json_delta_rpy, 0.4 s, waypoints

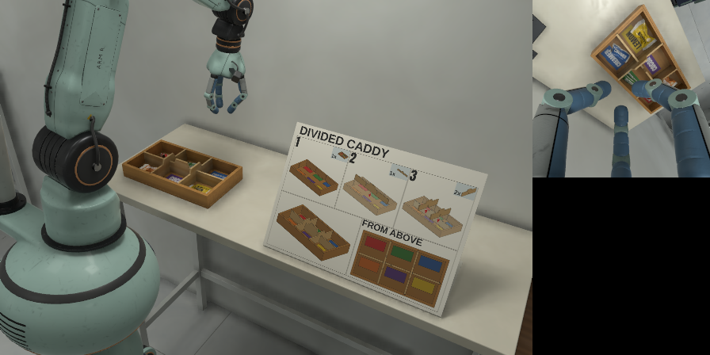R 411 -7 1087, -10 9 -99, -40 91 12, 28, tips 0 -22 147, 19 11 147, -19 11 147. Base. Camera -488 -769 1647, 69 48 -55, 57 -82 1

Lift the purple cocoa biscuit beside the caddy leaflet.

{"arm": {"position": {"x": 0.6, "y": -0.8, "z": 0.6}, "rotation": {"roll": 0.1, "pitch": 0.0, "yaw": 0.0}, "thumb": {"thumb_x": 0.0, "thumb_y": -0.1, "thumb_z": 0.0}, "index": {"index_x": -0.7, "index_y": -0.2, "index_z": 0.1}, "middle": {"middle_x": 0.2, "middle_y": -0.1, "middle_z": 0.1}}, "base": {"forward": 8.1, "left": -56.1, "turn_left": 2.3}}
